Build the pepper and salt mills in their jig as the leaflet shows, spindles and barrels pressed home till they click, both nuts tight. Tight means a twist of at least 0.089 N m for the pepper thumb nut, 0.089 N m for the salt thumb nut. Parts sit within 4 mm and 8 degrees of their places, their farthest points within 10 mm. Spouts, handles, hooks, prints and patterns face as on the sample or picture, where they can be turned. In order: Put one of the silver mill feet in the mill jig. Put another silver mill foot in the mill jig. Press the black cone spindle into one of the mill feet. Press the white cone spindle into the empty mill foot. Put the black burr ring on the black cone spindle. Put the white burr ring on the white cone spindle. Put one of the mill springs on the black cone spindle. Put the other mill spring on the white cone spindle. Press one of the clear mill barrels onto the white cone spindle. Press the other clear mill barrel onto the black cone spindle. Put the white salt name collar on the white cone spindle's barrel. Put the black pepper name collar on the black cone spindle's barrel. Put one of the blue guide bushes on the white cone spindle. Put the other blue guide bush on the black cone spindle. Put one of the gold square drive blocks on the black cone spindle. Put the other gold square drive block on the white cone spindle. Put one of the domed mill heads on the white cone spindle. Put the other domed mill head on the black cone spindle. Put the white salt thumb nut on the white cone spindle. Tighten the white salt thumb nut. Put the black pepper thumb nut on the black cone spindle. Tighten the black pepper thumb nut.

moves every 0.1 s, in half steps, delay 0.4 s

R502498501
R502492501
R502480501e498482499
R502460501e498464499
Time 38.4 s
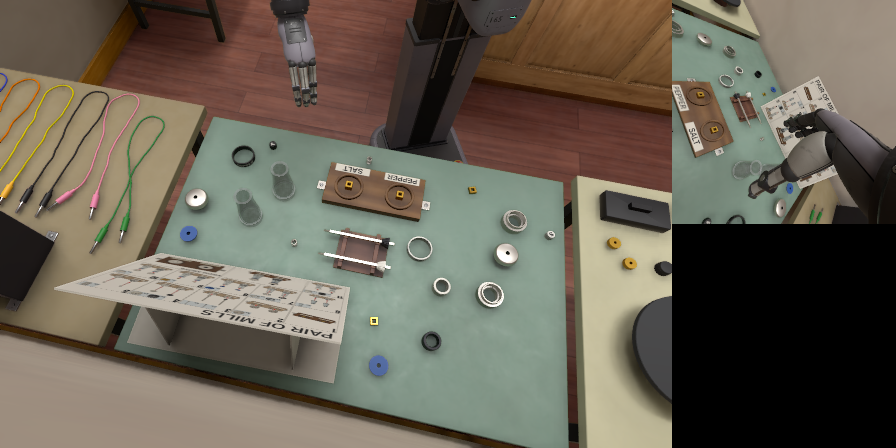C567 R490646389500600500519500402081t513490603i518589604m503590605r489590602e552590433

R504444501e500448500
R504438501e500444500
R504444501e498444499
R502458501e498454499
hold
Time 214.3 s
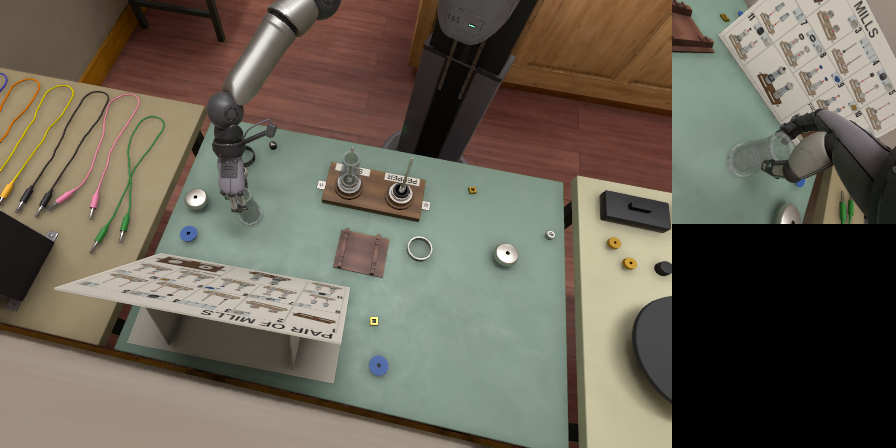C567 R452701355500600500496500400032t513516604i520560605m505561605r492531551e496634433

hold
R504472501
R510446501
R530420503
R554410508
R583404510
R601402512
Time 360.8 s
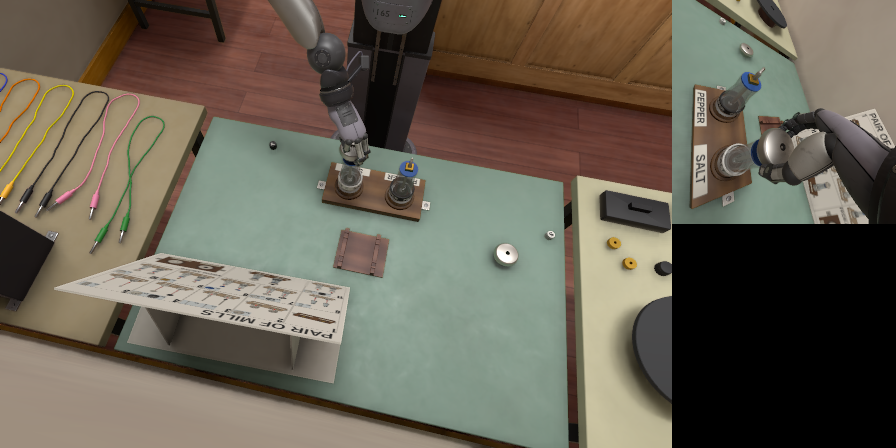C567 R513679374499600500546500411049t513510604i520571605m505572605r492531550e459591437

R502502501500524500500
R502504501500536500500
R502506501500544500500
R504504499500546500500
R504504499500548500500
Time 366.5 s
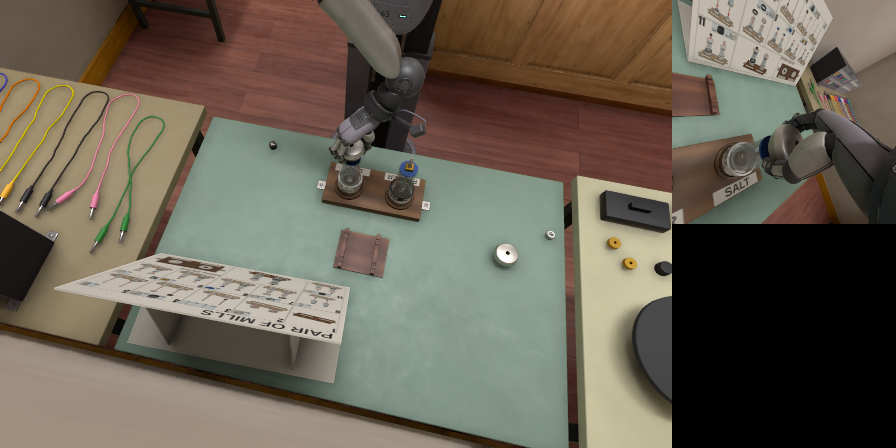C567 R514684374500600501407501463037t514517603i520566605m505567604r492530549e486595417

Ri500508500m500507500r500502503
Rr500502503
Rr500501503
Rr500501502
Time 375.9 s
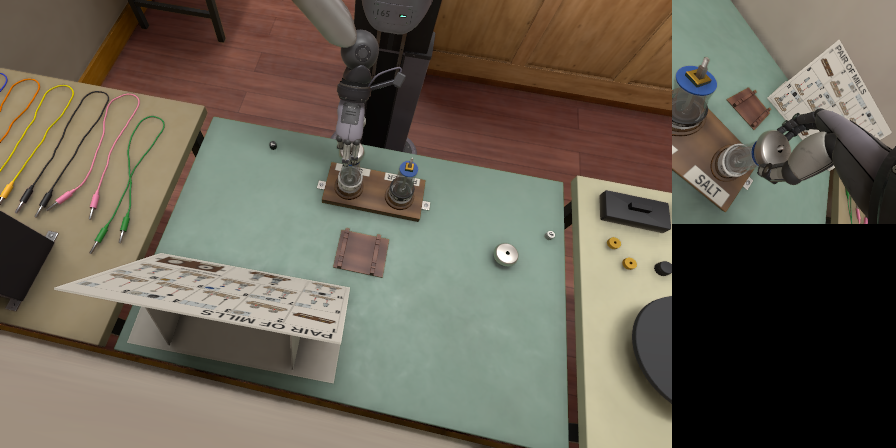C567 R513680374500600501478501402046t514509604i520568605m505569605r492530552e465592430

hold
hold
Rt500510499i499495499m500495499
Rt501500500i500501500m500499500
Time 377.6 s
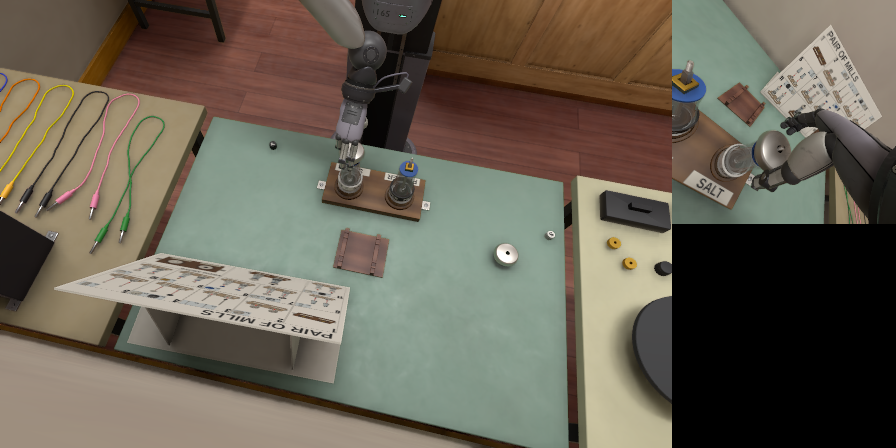C567 R513681374499600501468501405073t513496605i520582605m505582605r492533555e469591428

R503432497
R503454497
R503474497
hold
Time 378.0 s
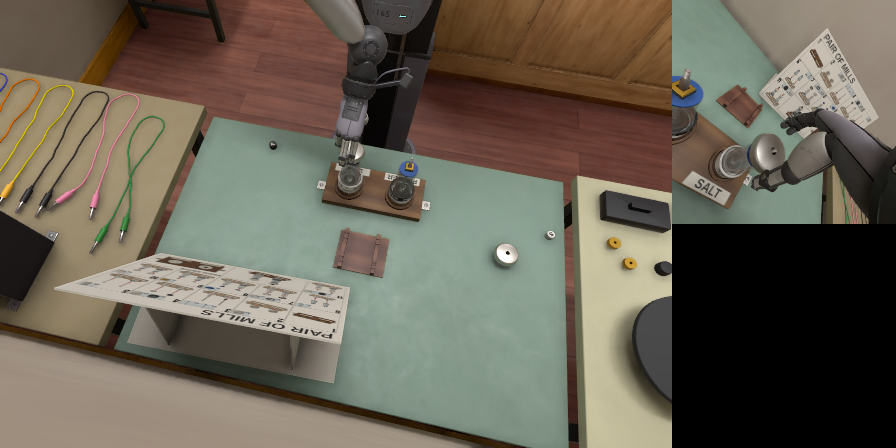C567 R513676373499600501468501405073t513496605i520582605m505582605r492534555e468590430

hold
hold
hold
B500502500
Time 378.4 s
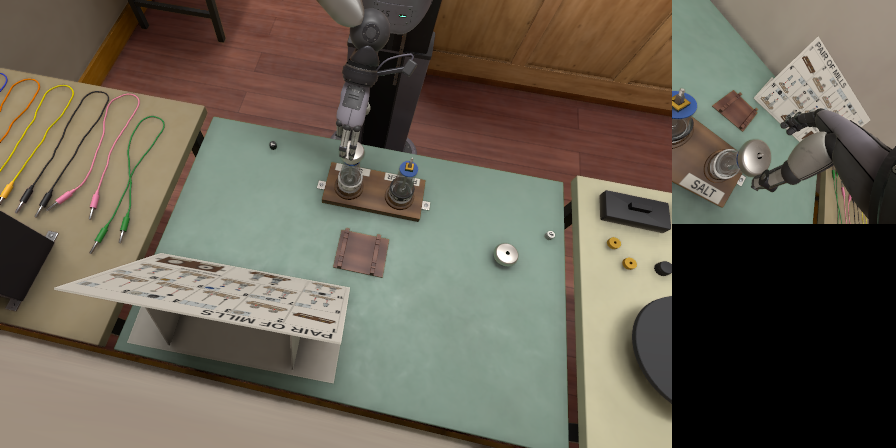C567 R513669373500600501468501405073t513496605i520582605m505582605r492534555e467588434

B499509500
B497519500
B496529500
B495539500
B494547499
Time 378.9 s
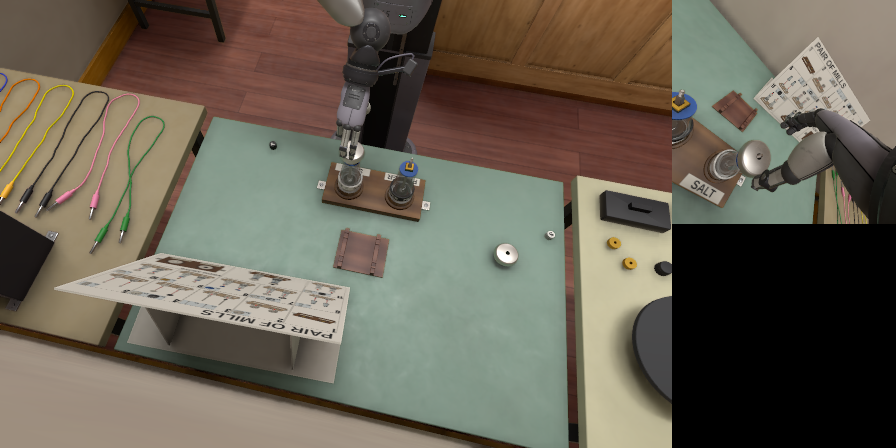C567 R513669373500600501468501405073t513496605i520582605m505582605r492534555e467588434

B493555499
B492560500
B491565500
B490568499
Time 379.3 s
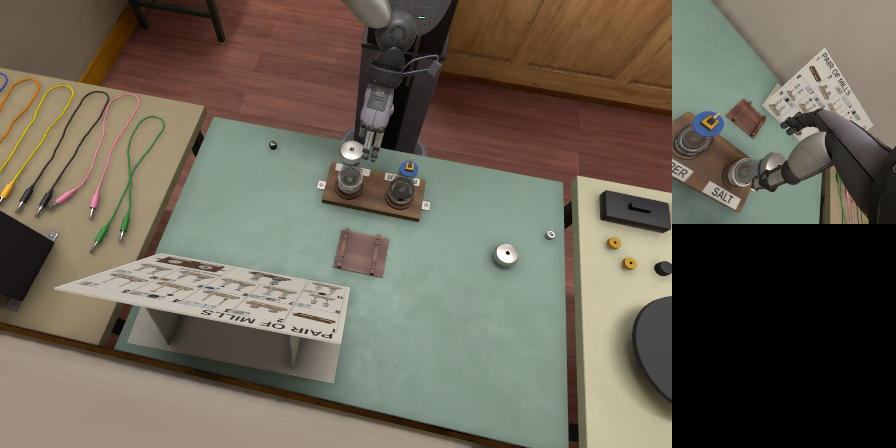C567 R527669372500600501468501405073t513496605i520582605m505582605r492534555e478588433

B491570499
B491570500
B491569500
B491566499
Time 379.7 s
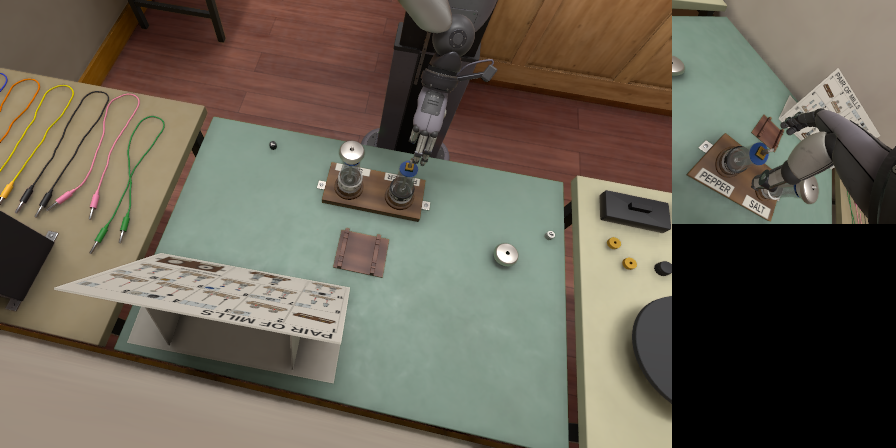C567 R552669370500600501468501405073t513496605i520582605m505582605r492534555e503588431

B492562499
B492556500
B493549500
B495541500
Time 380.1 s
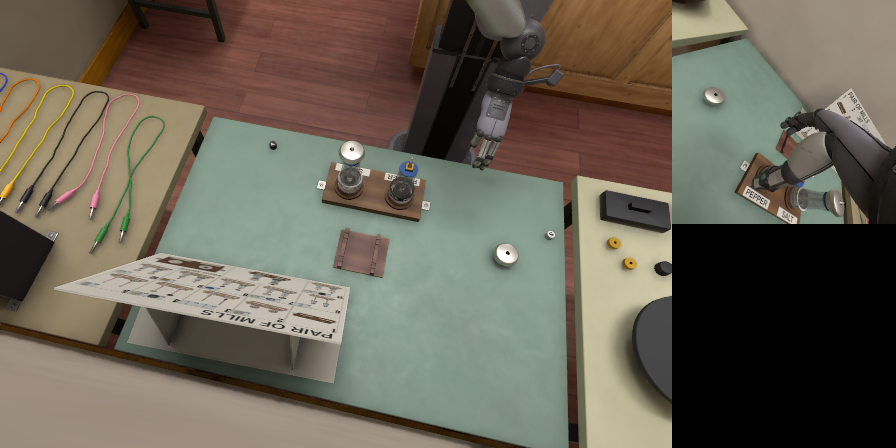C567 R582669367499600501468501405073t513496605i520582605m505582605r492534555e532588428

B496532499
R496500499 B497522500
B498511500
hold
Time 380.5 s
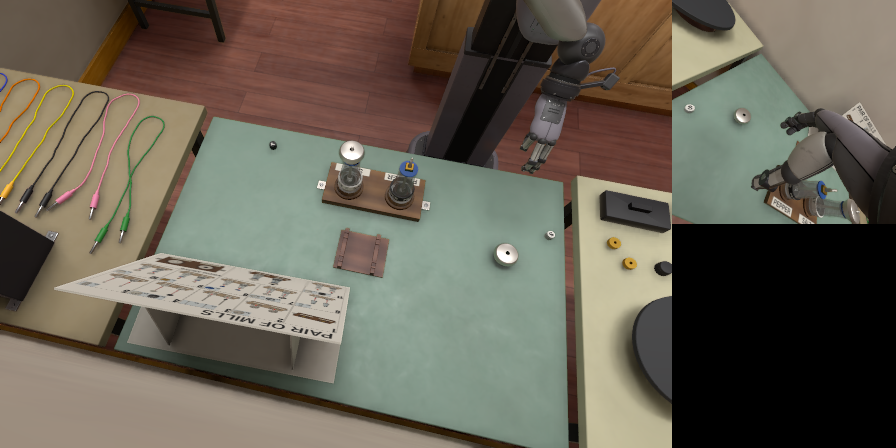C567 R605669365499600501468500405073t513496605i520582605m505582605r492534555e556588427

hold
hold
hold
hold
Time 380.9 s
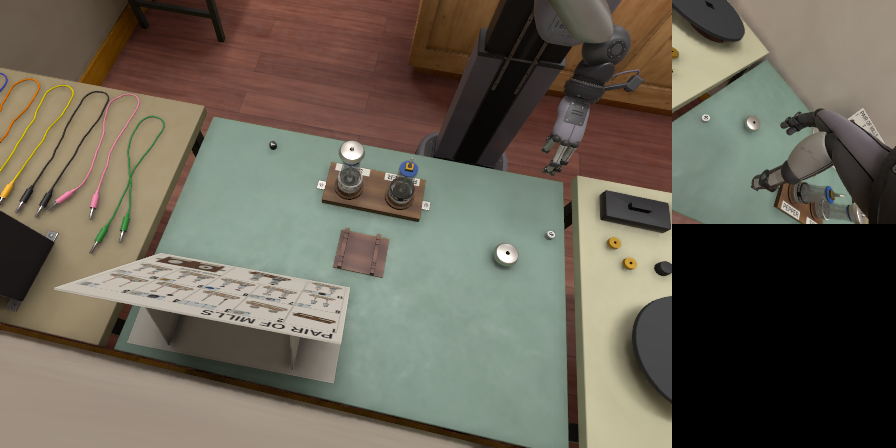C567 R613669364499600501468500405073t513496605i520582605m505582605r492534555e566588425

hold
hold
hold
R502514486500498500500
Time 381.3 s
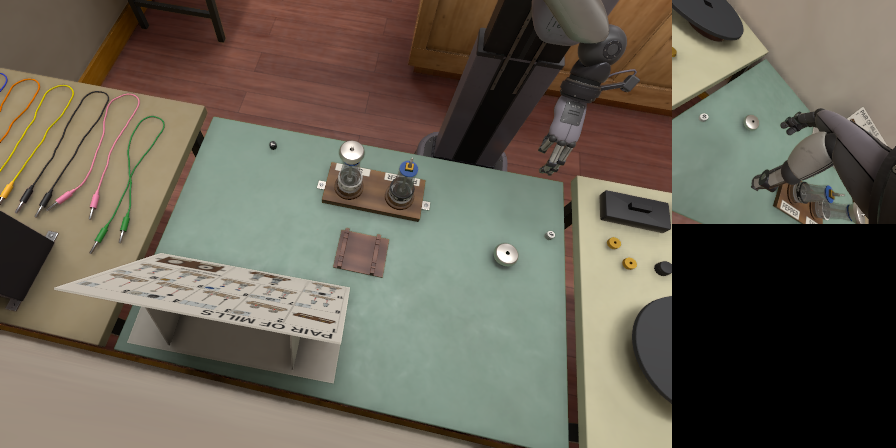C567 R612669364500600501468501405073t513496605i520582605m505582605r492534555e566588426

R505532470500494500500
R504558447500488500500
R501576427500484500500
R495586406498478499500
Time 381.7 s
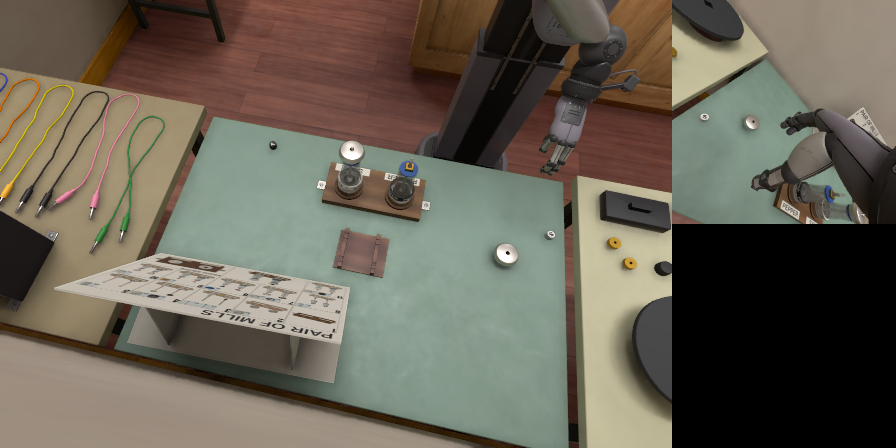C567 R612669364500600501468501405073t513496605i520582605m505582605r492534555e566588426

R489588392498476499500
R482590388498474499500
R475592390498474499500
R470598405498474499500
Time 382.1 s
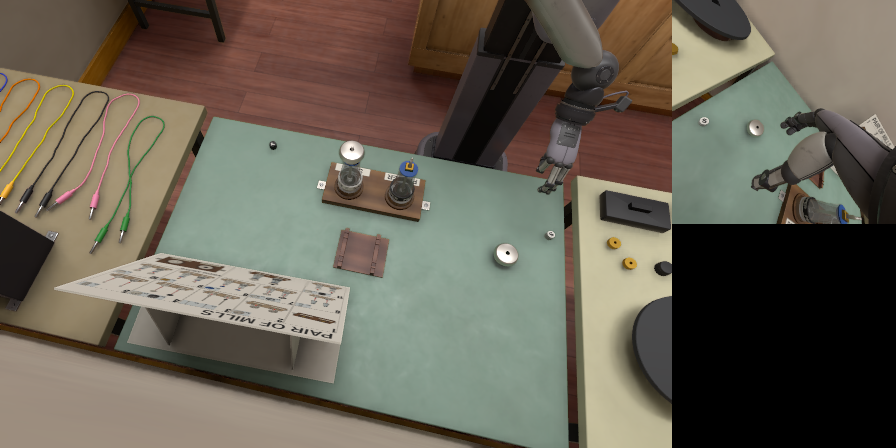C567 R612678356500600501473501404073t513496605i520582605m505582605r492534555e568592419

R469602422498478499500
R473592446
R479572464498492501500
R489544482
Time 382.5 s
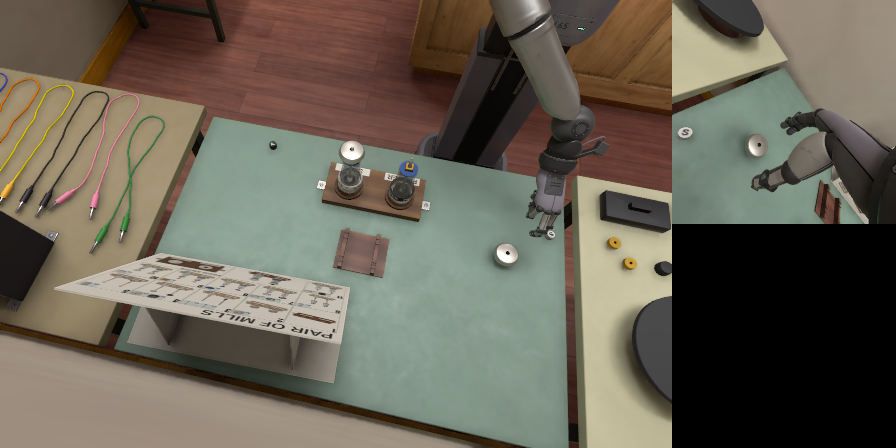C567 R609692338500600501487501401073t513496605i520582605m505582605r492534555e570604409

R496522493
hold
hold
hold
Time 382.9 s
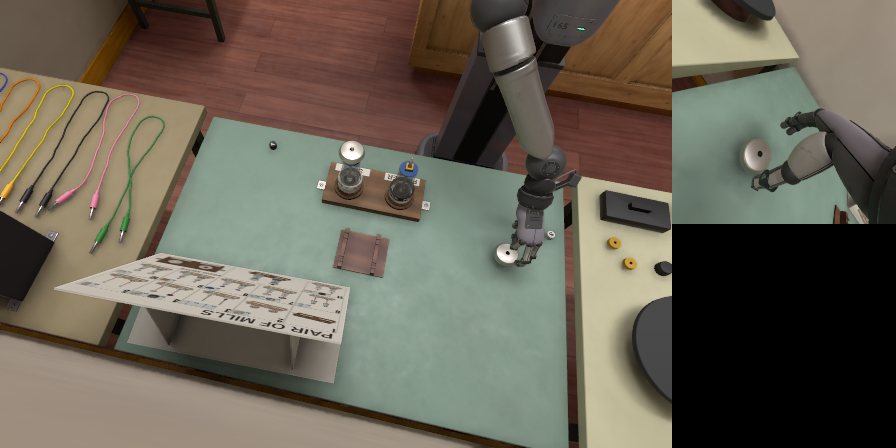C567 R605707329500600501495501400073t513496605i520582605m505582605r492534555e572616403

hold
hold
hold
R504496501
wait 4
R499518502
